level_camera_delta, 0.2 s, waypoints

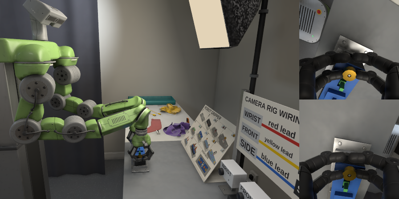R -35 552 900, 0 100 0, -95 0 -32, 2, tips 19 -12 126, 18 7 124, -18 17 129, -18 -17 129. L -65 552 1077, -1 100 -1, 86 1 51, 2, tips 18 12 126, 18 -6 124, -18 -16 129, -18 18 129. Base. Camera 604, 0 25 97, 100 -2 0

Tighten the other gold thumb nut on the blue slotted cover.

R492499500500553500499t500499502i500504503m500493497r500506498 L508500502500554499501t500502503i500496504m500505499r500494499 B500500500
